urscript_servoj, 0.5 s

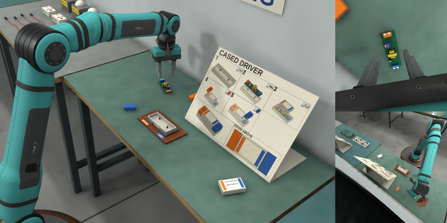R joints 9 17 86 0 76 -56, 818 -124 81, 0 0 -100, -73 68 0, 46. Camera -336 -790 823, 71 40 -58, 50 -86 1
servoj([0.1630, 0.3010, 1.5090, 0.0042, 1.3243, -0.9804])
rq_move(147)

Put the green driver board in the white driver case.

servoj([0.1406, 0.3361, 1.5240, 0.0042, 1.2743, -0.9581])
